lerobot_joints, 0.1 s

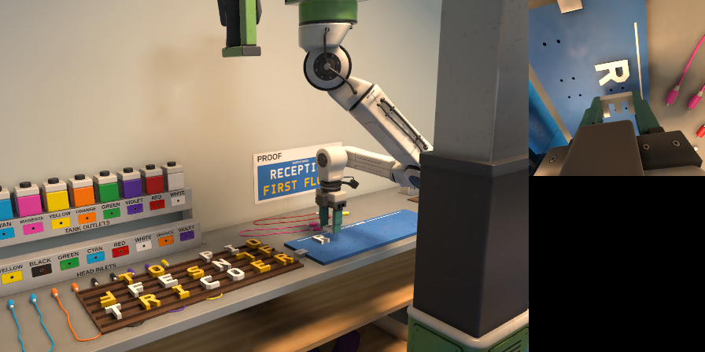R joints 132 47 -119 121 -140 93 89, 510 -176 902, 0 0 -100, 100 1 0, 49. Torso joints 606. Base. Camera -553 778 1406, 81 -54 -23, -56 -83 -2
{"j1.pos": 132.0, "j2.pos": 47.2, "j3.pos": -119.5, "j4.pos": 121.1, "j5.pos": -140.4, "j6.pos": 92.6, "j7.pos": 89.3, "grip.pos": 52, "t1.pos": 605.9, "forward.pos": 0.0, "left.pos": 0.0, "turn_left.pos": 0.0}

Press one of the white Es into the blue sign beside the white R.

{"j1.pos": 131.9, "j2.pos": 47.2, "j3.pos": -119.5, "j4.pos": 121.2, "j5.pos": -140.4, "j6.pos": 92.5, "j7.pos": 89.3, "grip.pos": 41, "t1.pos": 605.8, "forward.pos": 0.0, "left.pos": -0.1, "turn_left.pos": 0.0}
